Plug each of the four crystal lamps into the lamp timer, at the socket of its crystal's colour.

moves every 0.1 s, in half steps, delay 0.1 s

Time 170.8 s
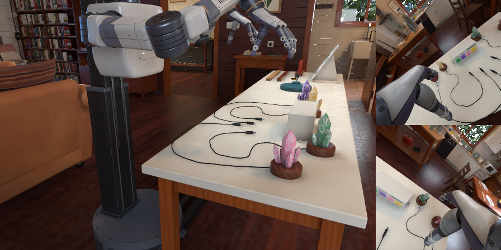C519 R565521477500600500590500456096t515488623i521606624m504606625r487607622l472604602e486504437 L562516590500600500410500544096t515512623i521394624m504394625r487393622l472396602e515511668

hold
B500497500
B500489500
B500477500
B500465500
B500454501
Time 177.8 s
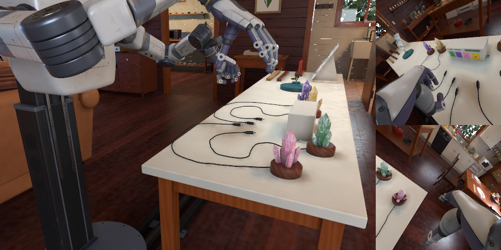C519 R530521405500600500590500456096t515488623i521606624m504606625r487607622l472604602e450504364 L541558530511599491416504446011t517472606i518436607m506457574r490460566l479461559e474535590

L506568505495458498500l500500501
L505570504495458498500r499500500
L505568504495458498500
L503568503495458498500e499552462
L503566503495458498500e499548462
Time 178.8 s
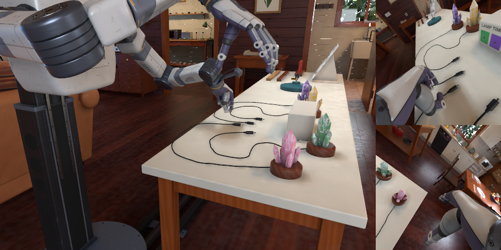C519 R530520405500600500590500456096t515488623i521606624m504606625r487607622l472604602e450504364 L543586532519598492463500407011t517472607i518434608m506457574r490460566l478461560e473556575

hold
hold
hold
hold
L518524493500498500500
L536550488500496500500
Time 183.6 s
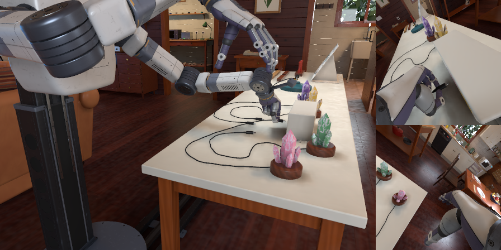C519 R529520405500600500590500456096t515488623i521606624m504606625r487607622l472604602e450504364 L589592517518598492460500408001t518465606i519444608m506455563r490457556l478459551e501553541

L515500491
L513498490
L512500492
L510500491
L510500491
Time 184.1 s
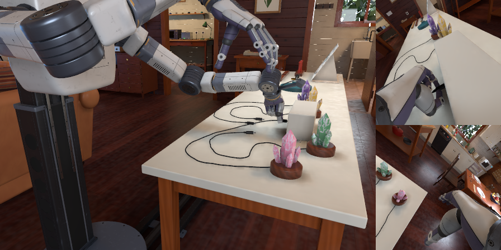C519 R529520405500600500590500456096t515488623i521606624m504606625r487607622l472604602e450504364 L592592515518598494467500406001t518465606i519444608m506455563r490457556l478459551e503551536

Li501506497
Lt502493496i502507496
Lt502491496i502509495
Lt502490495i502510494
Lt502489495i501511494
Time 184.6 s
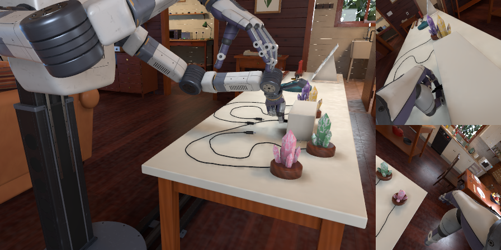C519 R529520405500600500590500456096t515488623i521606624m504606625r487607622l472604602e450504364 L593592515518598495468501405000t518465605i519443607m506455563r490457556l478459551e504551535

L501500498498504499500t502488494i502512493
L491502505498510499500t503487494i503513493
L483502510498514499500
L476502515499516497500t502489495i503512494
L476500514499516497500t501493497i502508496
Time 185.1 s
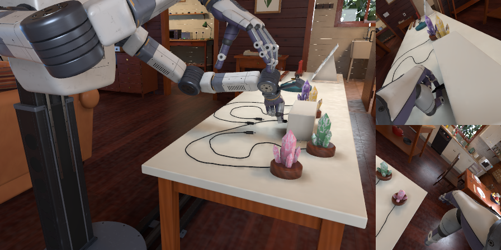C519 R530521405500600500590500456096t515488623i521606624m504606625r487607622l472604602e450504364 L591592516518598492462500408000t518465606i519444608m506455563r490457556l478459551e501553541

L480500511498512499500t500495498i501506497e485504539
L488500503500508500500
hold
Lt501494497
hold
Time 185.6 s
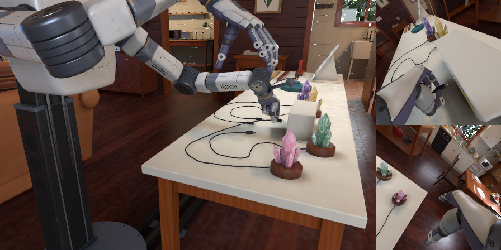C519 R530521405500600500590500456096t515488623i521606624m504606625r487607622l472604602e450504364 L588592517519598491455500411001t518465606i519444608m506455563r490457556l478459551e498554546

hold
hold
L512500497501502503500
L525498494502504505500
L528498491
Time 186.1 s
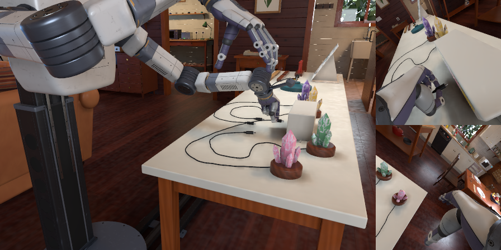C519 R529520405500600500590500456096t515488623i521606624m504606625r487607622l472604602e450504364 L589592517518598491454500411001t518465606i519444608m506455563r490457556l478459551e500553544

L521498492
L514500493
L512498492
L511498490
L510498491
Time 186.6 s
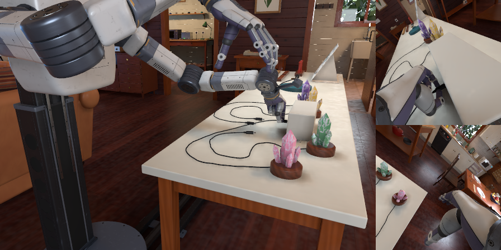C519 R529520405500600500590500456096t515488623i521606624m504606625r487607622l472604602e450504364 L593592515516598492453500412001t518465606i519444608m506455563r490457556l478459551e502551540

L508500492t501493497i501508496
Lt502491496i502509495
Lt502490495i502510494
Lt503489495i503511493
Lt503487494i503513492
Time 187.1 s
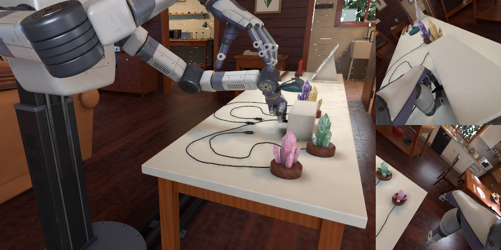C519 R529520405500600500590500456096t515488623i521606624m504606625r487607622l472604602e450504364 L594592515516598492454500411000t517465606i519444608m506455563r490457556l478459551e503551539

L508500492t504481489i504518487
L512500488t504479487i505520485
L518500484t504478487i505521485
L522500481
L522500479i505521484
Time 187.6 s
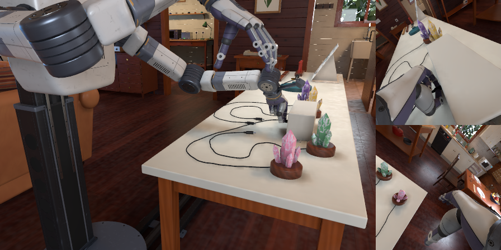C519 R529520406500600500590500456096t515488623i521606624m504606625r487607622l472604602e450504364 L595592514516598492454500411000t515464605i518444608m506455563r490457556l478459551e504550537

L521500478t506479487
L512500488
L503498499
L500500504
L500500504
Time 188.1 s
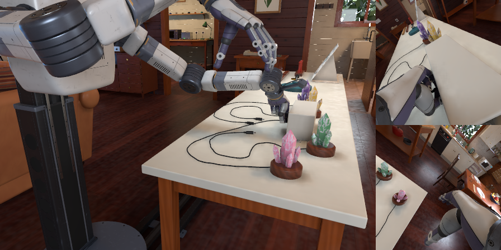C519 R529520406500600500590500456096t515488623i521606624m504606625r487607622l472604602e450504364 L595592514516598492454500411000t515463605i518444608m506455563r490457556l478459551e504551537

hold
hold
hold
Lt502489494i502512493
Lt500499500i500501500
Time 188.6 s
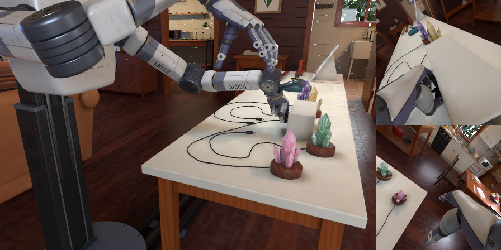C519 R529520405500600500590500456096t515488623i521606624m504606625r487607622l472604602e450504364 L595592514516598492453500412000t516464606i520444608m506455563r490457556l478459551e503551538

Lt500502500i499498500
Lt500504501i497496500
Lt501506500i499493499m500501503r500501502l500501501
Lt501506501i498494499m500501507r500503503l501503503
Lt501501500m500502507r500502506l501502505
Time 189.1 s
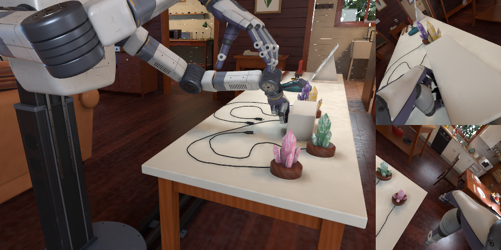C519 R530521405500600500590500456096t515488623i521606624m504606625r487607622l472604602e450504364 L596592514516598492453500412010t517471607i518437608m506456566r490458558l478460552e504551538

Li499499500m500500506r500501504
L497488501m500500505l500500502
L495468502i500501500r500500502l500500502
L483458510
L464466521r500500502
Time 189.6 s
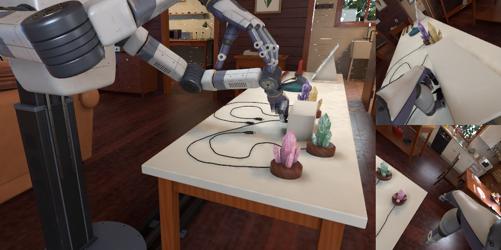C519 R530521405500600500590500456096t515488623i521606624m504606625r487607622l472604602e450504364 L595587514516598491453500412009t517470607i518436608m506457573r490460563l478461557e504550539

L443482536r500500502l501500502e468512567
L430492545498498499500e458514580
L420496552r500500502
L416498552498498499500l500500501
L415500552498498499500
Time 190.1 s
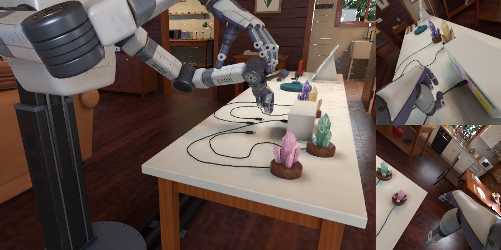C519 R530521405500600500590500456096t515488623i521606624m504606625r487607622l472604602e450505364 L578585525517598491454500411008t517470607i518436608m506457574r490460566l479461559e494553557

L415502552
L421504550500498500500
L430506543500498500500e449488565
L446508533500498500500
L461510524
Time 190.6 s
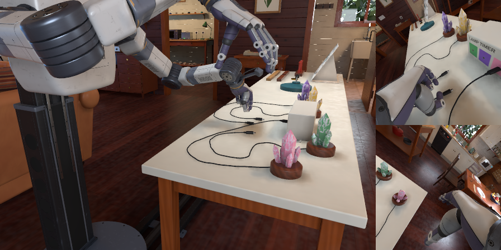C519 R529520405500600500590500456096t515488623i521606624m504606625r487607622l472604602e450504364 L561586536519598491456500410008t517470607i518436608m506457574r490460566l479461560e480552574

L478510514
hold
hold
hold
hold
hold
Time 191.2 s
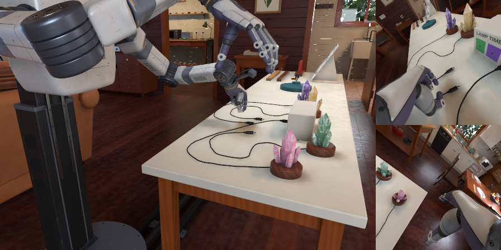C519 R530521405500600500590500456096t515488623i521606624m504606625r487607622l472604602e450504364 L558587537518598491456500410008t517470607i518436608m506457574r490460566l479461560e478552576

L518526488t500502500i500498500
L535552481
L536566479
L523560488
L509546495
L501534498
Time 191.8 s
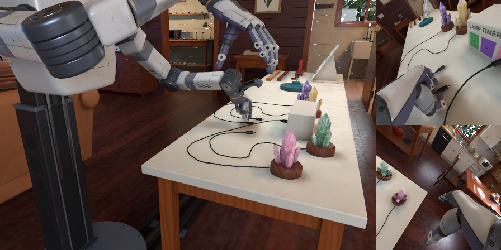C519 R530521405500600500590500456096t515488623i521606624m504606625r487607622l472604602e450504364 L564598534518598491456500410011t517471606i518434608m506457574r490460566l479461560e480557569

L500518500
hold
hold
hold
Lt500496500i500505500
hold
